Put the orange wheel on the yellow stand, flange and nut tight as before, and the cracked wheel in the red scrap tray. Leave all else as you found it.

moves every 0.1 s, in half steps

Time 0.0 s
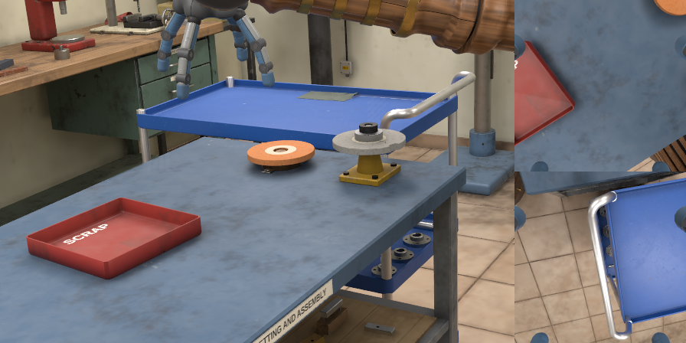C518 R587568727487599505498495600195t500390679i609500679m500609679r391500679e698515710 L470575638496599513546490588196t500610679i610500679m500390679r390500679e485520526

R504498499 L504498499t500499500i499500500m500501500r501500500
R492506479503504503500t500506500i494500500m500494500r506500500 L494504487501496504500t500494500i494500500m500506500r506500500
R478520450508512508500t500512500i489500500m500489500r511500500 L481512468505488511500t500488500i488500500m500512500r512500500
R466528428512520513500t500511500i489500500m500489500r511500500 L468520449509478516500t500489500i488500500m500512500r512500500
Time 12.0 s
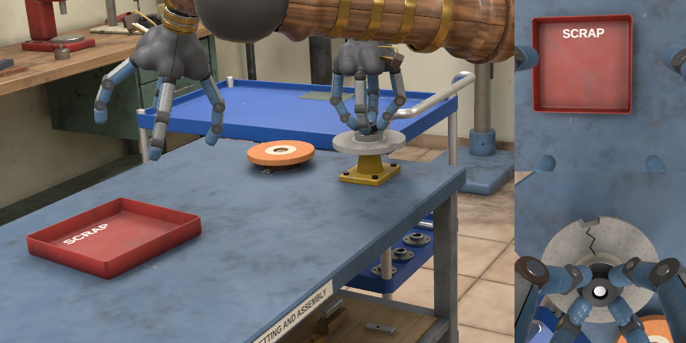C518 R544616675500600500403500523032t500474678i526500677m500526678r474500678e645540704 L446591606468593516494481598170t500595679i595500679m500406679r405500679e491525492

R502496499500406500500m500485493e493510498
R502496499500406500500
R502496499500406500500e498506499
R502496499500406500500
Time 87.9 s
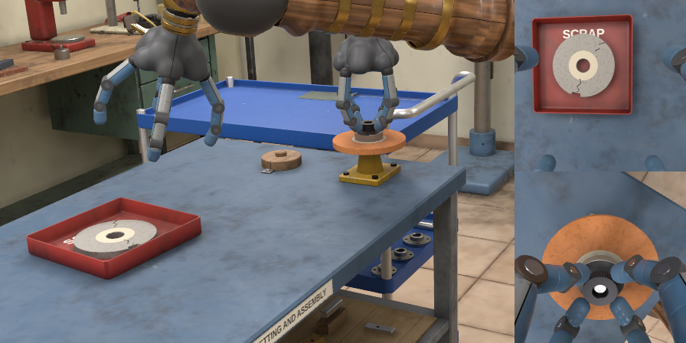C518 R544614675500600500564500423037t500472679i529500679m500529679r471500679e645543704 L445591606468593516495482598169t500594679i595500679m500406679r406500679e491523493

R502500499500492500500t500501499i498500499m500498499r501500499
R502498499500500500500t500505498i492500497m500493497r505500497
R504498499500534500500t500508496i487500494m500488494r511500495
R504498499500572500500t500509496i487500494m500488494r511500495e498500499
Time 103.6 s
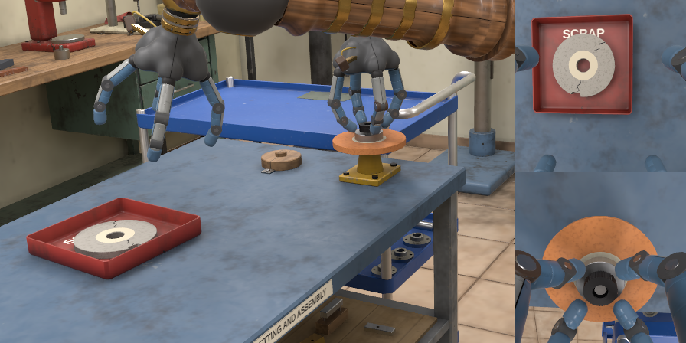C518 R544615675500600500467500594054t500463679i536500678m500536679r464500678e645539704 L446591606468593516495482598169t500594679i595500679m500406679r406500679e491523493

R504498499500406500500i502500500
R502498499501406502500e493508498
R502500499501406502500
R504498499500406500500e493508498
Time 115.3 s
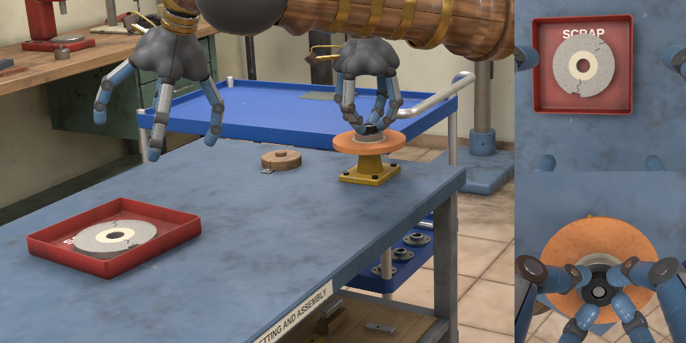C518 R544616676500600500565500576030t500473677i525498676m507523675r476510676e645537704 L445591606468593516495482598169t500594679i595500679m500406679r406500679e491523492

R503494495500496500500t500499500i500496500m501501500r499501500
R503494495500494500500i500496500m500502500r498500500
R503496497500492500500t500499500i500497499m499502500r498500500
R503496497500490500500t500498500i501497499m499502500r498500500
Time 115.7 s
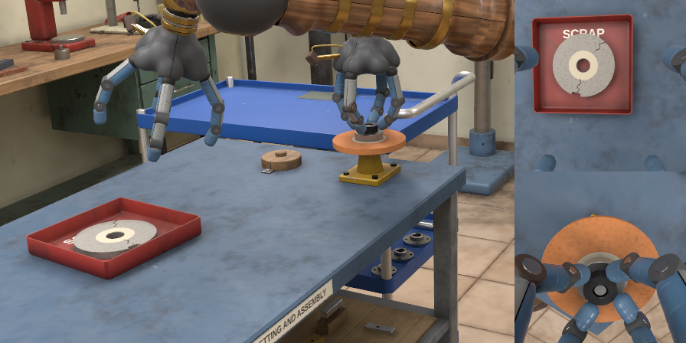C518 R544615675500600500561500580036t500471678i527494677m508527676r474510676e645537704 L446591606468593516495482598169t500594679i595500679m500406679r406500679e491523493

R504486499500490500500t500497500m499502500r497500500
R506462500t500490500i511502500m496511501r489495501e499476496
R521442503503498503500t500485501i518504501m494518502r483493502e518466504
R555438504506500509500t500481501i522505502m494522502r479492502e555464518
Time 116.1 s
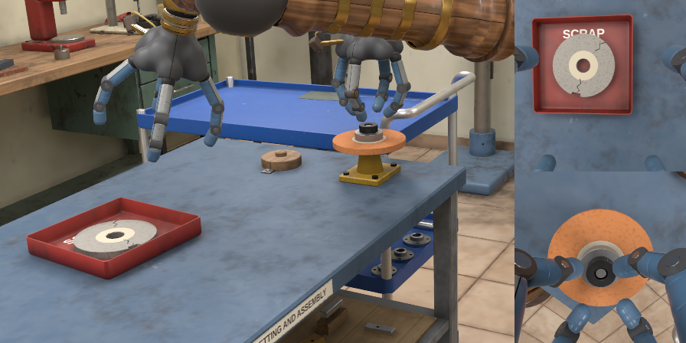C518 R547607675498600501558500582060t500459678i539496677m503539678r462505678e647532704 L445591606468593516495482598169t500594679i595500679m500406679r406500679e491523493

R585446508509500512500t500480501i521504502m496522502r478495502e588462528
R602458510510500514500t500481500i520503501m498520501r479497501e605464528
R606464509512500515500t500486500i516501500m499516500r484498500
R606468509512500515500t500492500r490499500
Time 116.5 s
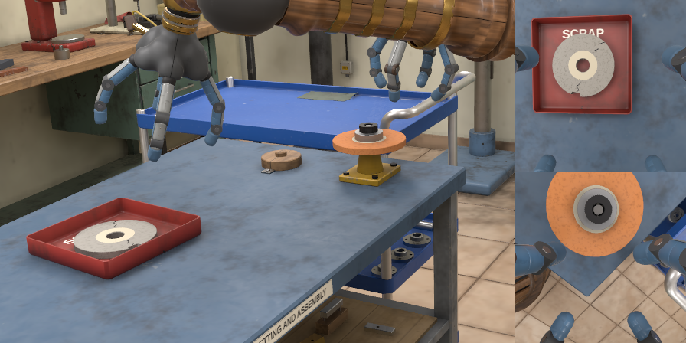C518 R568597678486598511558499582105t500437679i562500679m500562679r439501679e671523710 L446591606468593516495482598169t500594679i595500679m500406679r406500679e491523493

R606468509512500515500i505500500r495499500
R606468509512500513500e621478505
R600470508509500512500e615478496
R589474507506500509500e602488493
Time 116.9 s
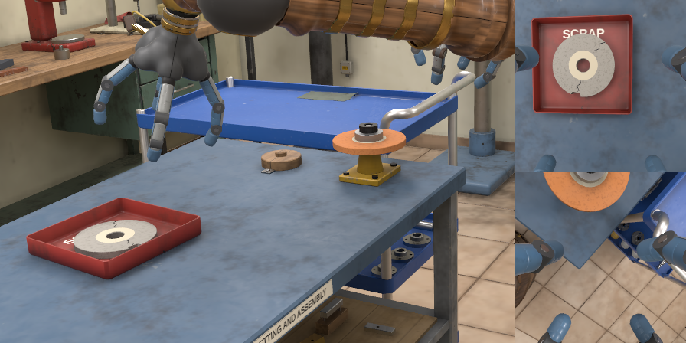C518 R587591679477595519558498582109t500436679i565500679m500565679r436500679e698518711 L446591606468593516495482598169t500594679i595500679m500406679r406500679e491523493

R568480507505500505500e577496494
R534490503e536496496
R509498502500500500500
hold
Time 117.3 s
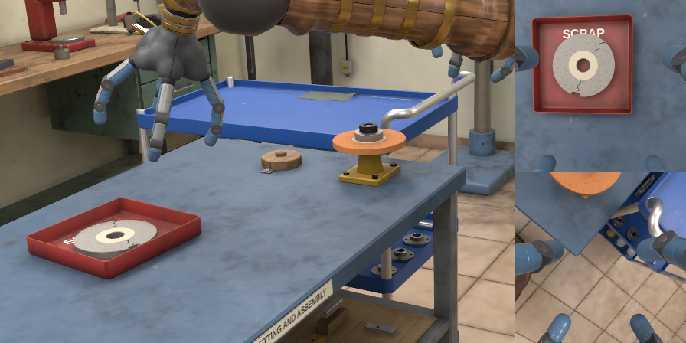C518 R596589680474594521558498582110t500436679i565500679m500565679r436500679e709517709 L445591606468593516495482598169t500594679i595500679m500406679r406500679e491523493

hold
hold
hold
hold
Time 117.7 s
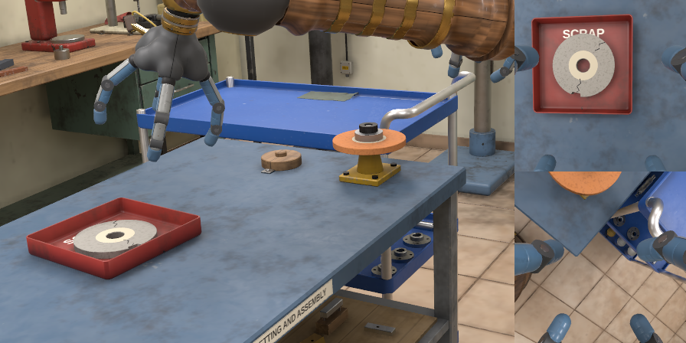C518 R596589680474594521558498582110t500436679i565500679m500565679r436500679e709517709 L446591606468593516495482598169t500594679i595500679m500406679r406500679e491523493

hold
hold
hold
hold
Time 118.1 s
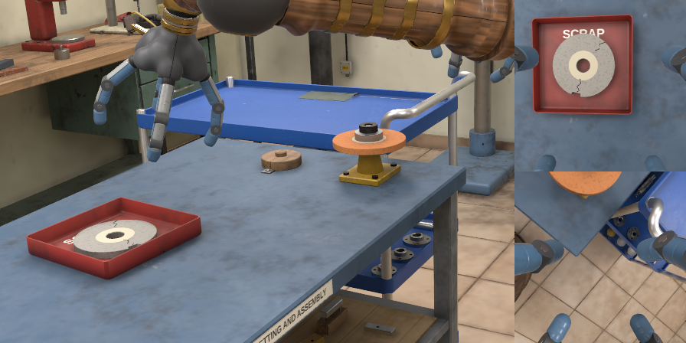C518 R596589680474594521558498582110t500436679i565500679m500565679r436500679e709517709 L445591606468593516495482598169t500594679i595500679m500406679r406500679e491523493

hold
hold
hold
hold
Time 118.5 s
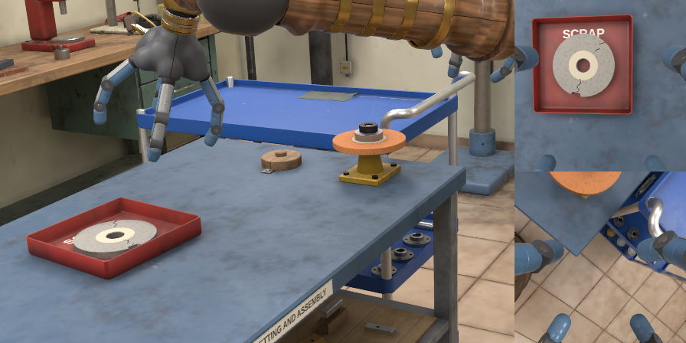C518 R596589680474594521558498582110t500436679i565500679m500565679r436500679e709517709 L446591606468593516495482598169t500594679i595500679m500406679r406500679e491523493

done
